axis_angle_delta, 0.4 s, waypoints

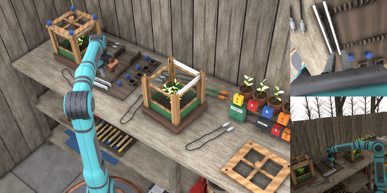R 524 378 948, 0 -1 -100, 100 6 0, 19. Base. Camera -481 -971 2298, 51 52 -69, 66 -75 -9

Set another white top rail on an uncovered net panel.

position: -0.7 5.1 -1.5; rotation: 0.17 0.03 0.98 2.7
base: 0.0 0.0 0.0
